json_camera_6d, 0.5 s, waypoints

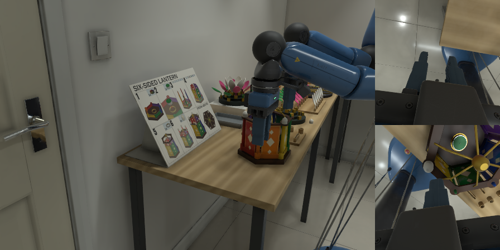R 334 -66 1024, 0 94 34, -44 -31 84, 0. L 186 32 786, -1 94 34, 51 -29 81, 31. Base. Camera 489, 0 -94 -34
{"right": {"position": [0.334, -0.066, 1.024], "rotation": [-0.896, 0.151, -0.418, -0.444, -0.309, 0.841], "gripper": 0.000}, "left": {"position": [0.186, 0.032, 0.786], "rotation": [-0.857, -0.181, 0.482, 0.515, -0.291, 0.807], "gripper": 0.031}, "base": [0.000, 0.000, 0.000]}

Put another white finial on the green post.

{"right": {"position": [0.407, -0.074, 1.143], "rotation": [-0.986, 0.057, -0.158, -0.168, -0.340, 0.925], "gripper": 0.030}, "left": {"position": [0.187, 0.032, 0.786], "rotation": [-0.857, -0.181, 0.482, 0.515, -0.289, 0.807], "gripper": 0.031}, "base": [0.000, 0.000, 0.000]}
